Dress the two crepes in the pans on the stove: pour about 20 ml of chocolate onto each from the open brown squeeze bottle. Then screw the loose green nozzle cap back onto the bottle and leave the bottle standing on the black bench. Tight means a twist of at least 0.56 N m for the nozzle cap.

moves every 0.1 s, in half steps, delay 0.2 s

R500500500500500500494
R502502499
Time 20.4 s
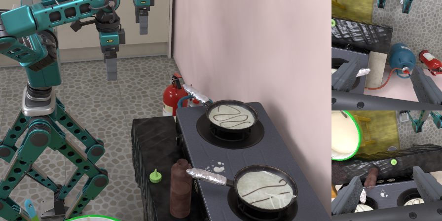C534 R462664540500600500481500598094e396621511 L481674638500600500481500598094e445632701

R507504496499502498500
R516510494498504493500
R525516490497504487500
R537522485498506483500
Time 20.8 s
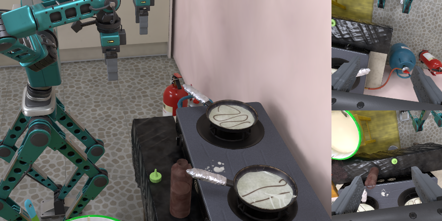C534 R465665539503600499482502598088e396621511 L481674638500600500481500598094e445632701

R546528481497508481500
R556534475494510476500
R565538471493512471500
R570540469492512467500
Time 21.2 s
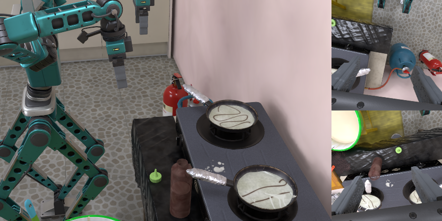C534 R474671535517598495488507599088e397624509 L481674638500600500481500598094e445632701

R574542468492512467500e510510492
R574540468493514465500
R574542468493514465500
R573542467493514465500
